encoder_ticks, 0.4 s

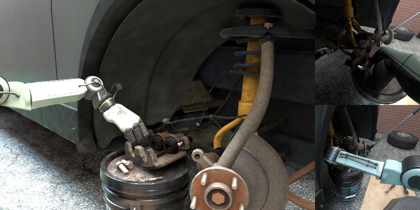R joints 3 19 70 -41 -69 105, 704 -153 412, 43 -3 -90, -2 -100 2, 3, tips 22 41 128, 24 73 131, 8 52 85, -13 50 73. Torso joints 303. Camera -7 -1012 833, 66 71 -25, 73 -68 1
2077,2268,2850,1582,1264,3246,3,22,41,128,24,73,131,8,52,85,-13,50,73,303

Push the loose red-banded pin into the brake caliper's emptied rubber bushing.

2094,2313,2826,1655,1166,3138,3,22,41,128,24,73,131,7,52,89,-13,49,79,303
